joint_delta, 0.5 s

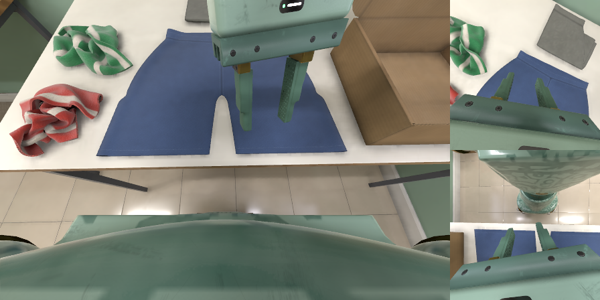R joints 131 20 -84 113 -82 120 -138, 335 -53 192, -41 -10 -90, -24 97 0, 45. L joints 128 26 -88 84 113 -113 108, 683 149 222, 50 13 -85, 24 -97 -1, 45. Torso joints 140. Base. Head 0 69. Camera 219 2 363, 36 0 -93, 0 -100 0

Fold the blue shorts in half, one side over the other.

R500500500499500500499500 L499500500499500500499500 B522466468 E500500
